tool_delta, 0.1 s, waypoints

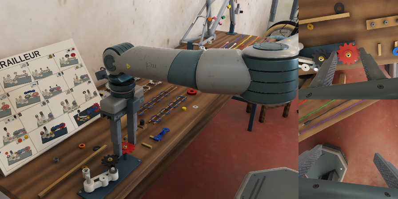R 713 314 1543, 0 100 0, 93 0 37, 128. L -69 489 655, 0 100 0, 56 0 83, 54. Base. Camera 1323, 0 46 89, 100 0 0

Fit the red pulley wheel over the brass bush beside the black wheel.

R501501501 L499500501500500499495 B499500500
